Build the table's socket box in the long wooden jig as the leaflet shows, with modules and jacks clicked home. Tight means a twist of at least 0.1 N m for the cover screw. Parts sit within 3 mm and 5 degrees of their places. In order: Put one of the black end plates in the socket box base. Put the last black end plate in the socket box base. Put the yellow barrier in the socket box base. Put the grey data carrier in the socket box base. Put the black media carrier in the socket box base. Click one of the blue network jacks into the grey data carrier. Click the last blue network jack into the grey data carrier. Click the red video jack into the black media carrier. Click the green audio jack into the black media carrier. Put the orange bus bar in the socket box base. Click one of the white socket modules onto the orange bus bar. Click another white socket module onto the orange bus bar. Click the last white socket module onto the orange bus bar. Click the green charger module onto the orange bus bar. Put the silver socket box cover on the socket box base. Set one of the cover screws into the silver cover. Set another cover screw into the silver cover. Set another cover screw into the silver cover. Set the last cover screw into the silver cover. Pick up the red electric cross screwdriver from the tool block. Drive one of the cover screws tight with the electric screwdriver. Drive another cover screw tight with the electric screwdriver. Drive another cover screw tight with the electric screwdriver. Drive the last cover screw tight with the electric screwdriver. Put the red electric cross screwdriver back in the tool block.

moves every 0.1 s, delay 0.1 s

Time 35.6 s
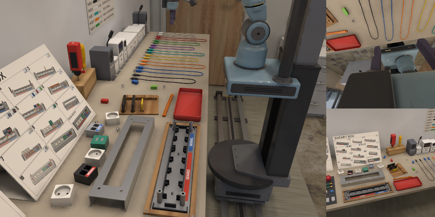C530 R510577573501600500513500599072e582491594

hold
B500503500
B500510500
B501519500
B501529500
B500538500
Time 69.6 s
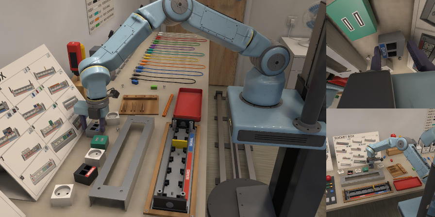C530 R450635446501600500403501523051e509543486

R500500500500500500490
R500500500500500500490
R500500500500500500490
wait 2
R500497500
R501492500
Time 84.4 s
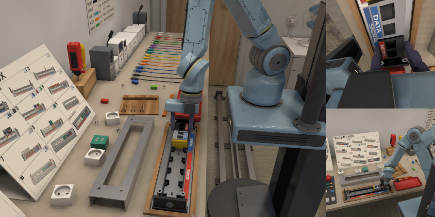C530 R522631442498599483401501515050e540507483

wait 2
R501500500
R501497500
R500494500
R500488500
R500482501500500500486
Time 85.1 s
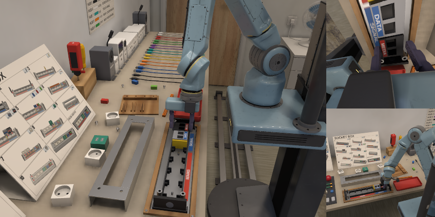C530 R522629442498599483401501515051e541506484

R498479504500501500500
R496481509
R489487523501503500500
R481492539502506500500
R477495549502507499500
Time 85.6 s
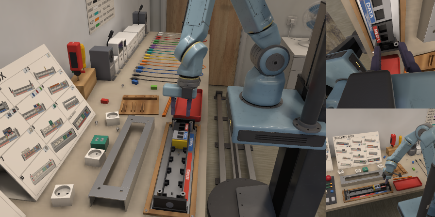C530 R518620449497599484402500519037e546501494

R476498551502507499500
R475500552503507499500
R475501552503507499500
R476501553503507500500
R475502553503507500500
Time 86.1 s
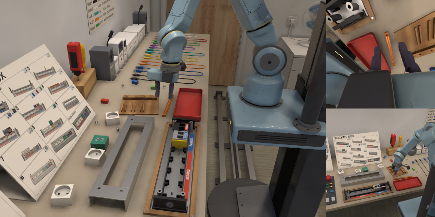C530 R505619478497599489405501532037e546502511

R476503551502507499500
R475504552502507499500
R475504553503507499500
R476505552503507499500
R476506551503507499500
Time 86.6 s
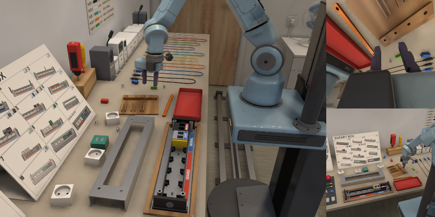C530 R491621507498600494411501545037e543506525

R476507551502507499500
R476509551502507499500
R476510551503507499500
R478513546502506499500
R481516540502505499500
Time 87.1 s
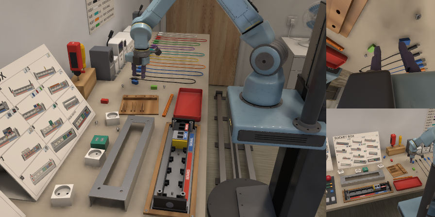C530 R478626535500600498417500556037e537515537

R487515528502504500500
R493513515
R497508506
R499504502
R500502499
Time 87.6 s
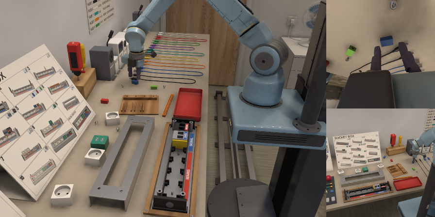C530 R473632546500600500420500560037e532524543

hold
hold
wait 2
R500507500
R500514500500500499500
R500514499
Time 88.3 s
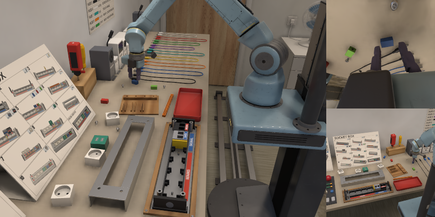C530 R473634546500600500420500560037e531524543

R500509499
R500505500
R498502502
hold
hold
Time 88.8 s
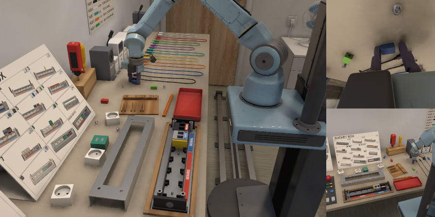C530 R473639546501600500420501560037e529527544

R500499500500500500463
hold
R500500500
hold
hold
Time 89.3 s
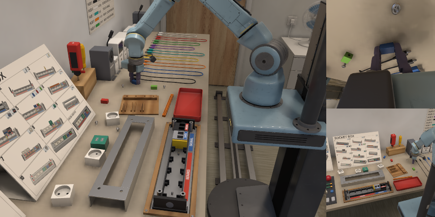C530 R473638546501600500420501560027e529527544

hold
hold
hold
R500497500
R500494499500501500500
R501489497500507500500
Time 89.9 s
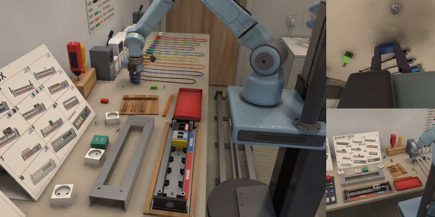C530 R473637546501600500420500560027e529527544

R502487495500514500500
R504490491500525500500
R505497488500534500500
R505502486500536500500
R505505488500533500500
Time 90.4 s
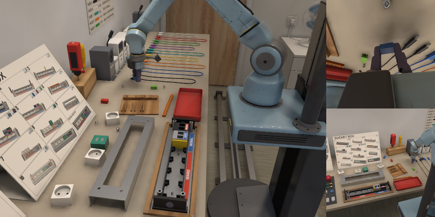C530 R474633542501600500453500588027e530522538

R504508491500525500500
R502509494500516500500
R501506497500508500500
R501503499
hold
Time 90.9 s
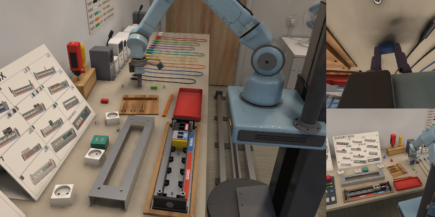C530 R476637538501600500486500599027e527522531

hold
hold
R500502500
R499504500
R499504500
R500502500500501500500
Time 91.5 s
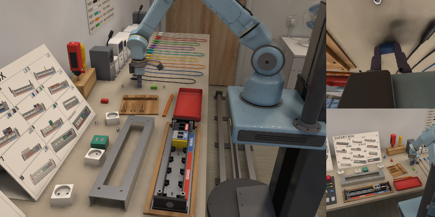C530 R476638538501600500485500599027e527523532

R500500500500500500500
hold
hold
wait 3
R500500500500500500510
R500500500500501500500
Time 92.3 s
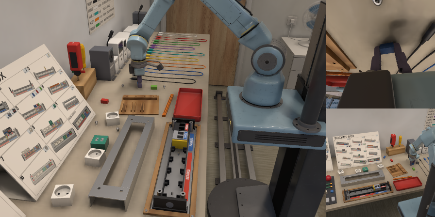C530 R476638538501600500485500599027e527523532

hold
hold
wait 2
R500500499
R500497498
R501494499
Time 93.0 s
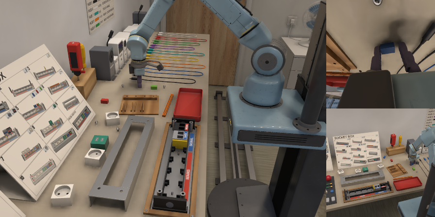C530 R476638538501600500486500599037e527523531

R501489500
R500484500500499500489
R499483502499489503500
R499487506497475508500
R499492508495466511500
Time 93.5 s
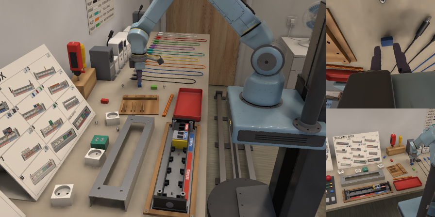C530 R476631538497600499474500597026e531519532

R499495508494461511500
R500498507492460511500
R500499507490461509500
R501500507489462507500
R501501506488462506500
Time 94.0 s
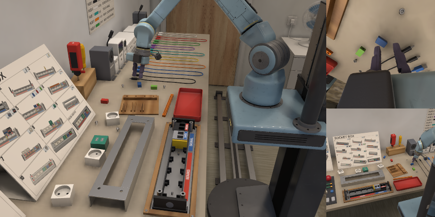C530 R475629542487596477416501554026e542523555

R502502506487464505500
R503503507487465503500
R503505506490471501500
R502506503493479500500
R502505501495487499500
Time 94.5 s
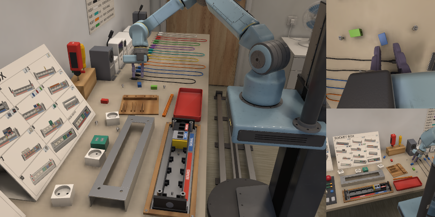C530 R477631545504588453400501494026e545542575

R501503501
R500502500499498500500
R500501500
hold
hold
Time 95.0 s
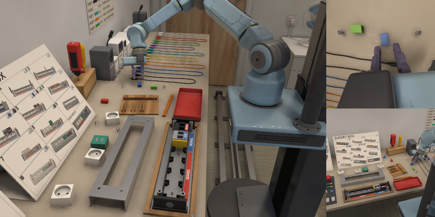C530 R477632546508586450401501485026e544546576

hold
R500504501
R500507501501501500500
R499510501
R500511500
R500510500
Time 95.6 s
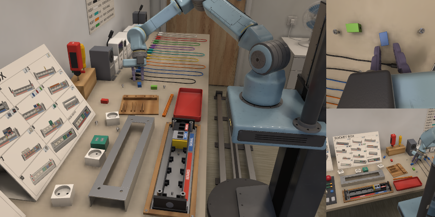C530 R477635546508587451401501486026e543547576

R500507500
R499503500
R498501500
hold
hold
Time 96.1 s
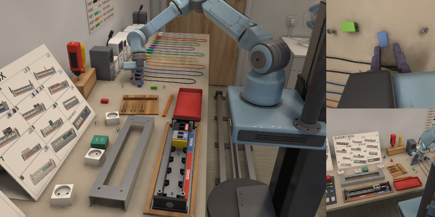C530 R477638546508587451401501486026e542549577

R500500500500500500474
hold
hold
hold
hold
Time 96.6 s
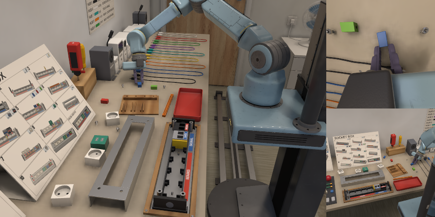C530 R477638546508587451401501486016e542550577

hold
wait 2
R500496500
R500491499500501500500
R501484495503504500500
R502479490506509501500
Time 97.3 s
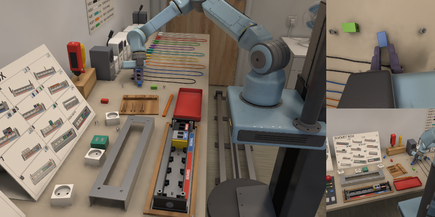C530 R477636546508587451401501487015e542548576

R504479481510517500500
R506483475515524499500
R507486470516527498500
R508489469516529497500
R509491468516530495500
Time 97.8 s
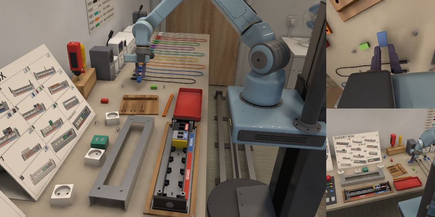C530 R479626535495595471402502522015e545526561

R510491467514530494500
R510492468512530493500
R511493467511531492500
R513493462510534490500
R515493457509538488500
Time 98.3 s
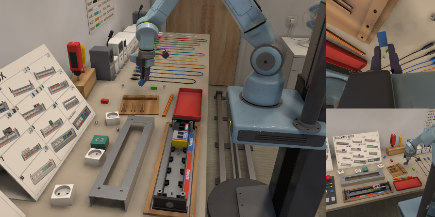C530 R485621517498600499431500572015e540509526

R516494453507541488500
R516494450505543488500
R518494447503544488500
R519495445502544487500
R518496446499544486500e495504477
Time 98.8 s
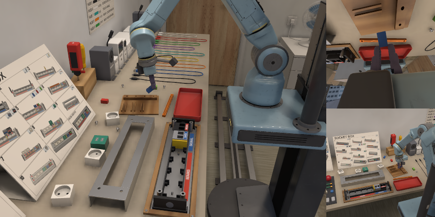C530 R494618491522598504502496600015e537507503

R517496446496544485500
R517496445493543486500
R516497446491543486500
R514498449489540487500
R512498453487537489500
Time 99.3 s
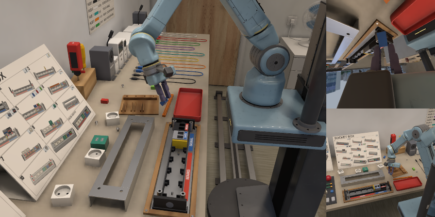C530 R503615462537589472574491567015e536508495

R511498459487532492500
R508499466488527494500
R505499472489523496500
R505499473489522497500
R505500476490519498500
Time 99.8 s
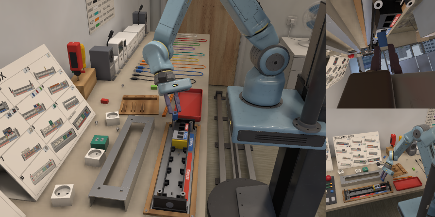C530 R509615440521574437598487518015e536508496

R504503479491517499500
R503503482491516499500
R503503482492515499500e495505492
R501506487494511500500e496505486
R501509494497505501500e492507491
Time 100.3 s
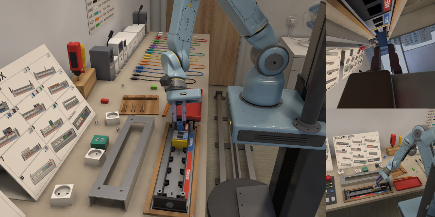C530 R511616429500563422598485488015e534510496

R500509499e492507497
R499505500
R500502500
hold
R500501500
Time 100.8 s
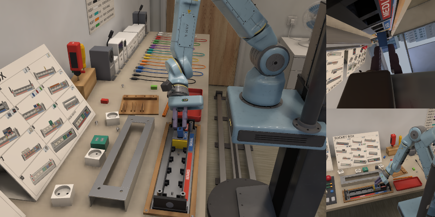C530 R511619427496561421598485484015e531512494

hold
hold
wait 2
R499501500501500500500
R498502500
R498502499
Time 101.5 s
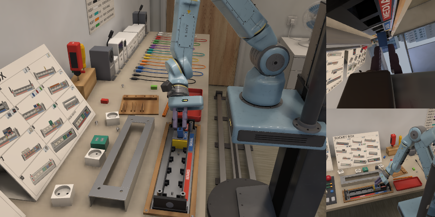C530 R511620427496561421598485484015e531513494

R498502498
hold
R499501499
R499501499
R500502500498500502500
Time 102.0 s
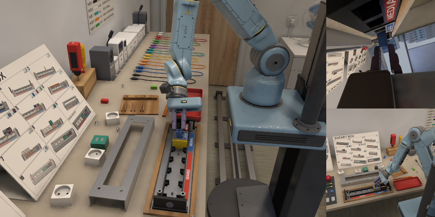C530 R511621427496561421598485484015e530513493

R501502501496500505500
R502503502494500508500
R503503502494500509500
R502503502494500509500
R501503501495500506500
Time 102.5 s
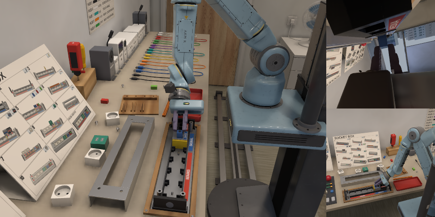C530 R511622428490554417599494485015e527516494

R501505501
R500505500
R500505500
R500506500
R500505500
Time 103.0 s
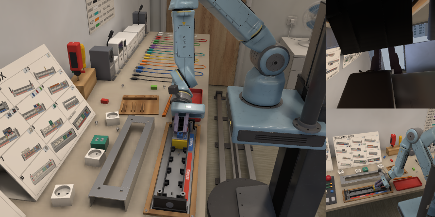C530 R512624428487550414599499485015e524520494

hold
R500500500
hold
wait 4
R500504499
R500507499
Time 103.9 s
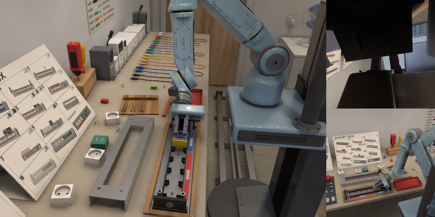C530 R512625428487550414599499485015e523520494

R500509499
R499510498
R499510498
R499509498
R500504499
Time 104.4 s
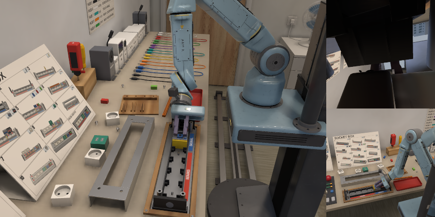C530 R512626428488549414599498485016e522522494

R500500500
hold
hold
R500500500500500501510
R500500500500500501506
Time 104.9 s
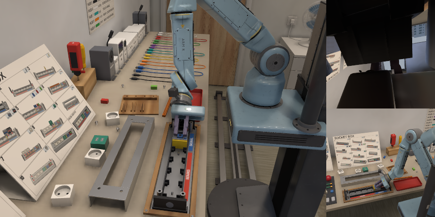C530 R512626428488550414599499485016e523521493

hold
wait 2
R499499500
hold
R499497500
R499493500
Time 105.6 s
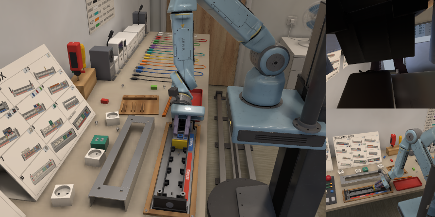C530 R512626428487550414599499485022e523521493

R499485501
R497479502501499499504
R487475509505496500500
R476474517509494500500e524477520
R470480522512492501500e518484519
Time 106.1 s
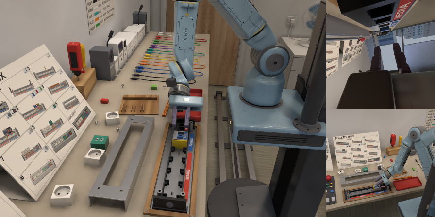C530 R509617430490553416599499487026e531513496

R468487522512492502500e512490503
R468491522512492501500e509493486
R465492524513491502500e506497477
R459493529515490503500e500502481
R456495532516488504500e492508488
